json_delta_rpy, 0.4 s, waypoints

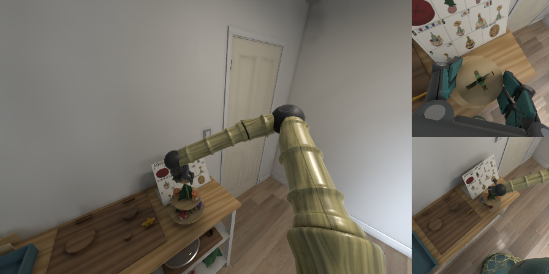R 740 -232 292, 40 -30 -87, -60 -80 0, 72. Camera 131 -45 828, 81 -43 -40, -47 -88 0

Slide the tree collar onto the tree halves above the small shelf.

{"arm": {"position": {"x": 1.7, "y": -1.0, "z": -22.0}, "rotation": {"roll": -1.2, "pitch": 9.0, "yaw": -0.1}, "grip": 0.56}}
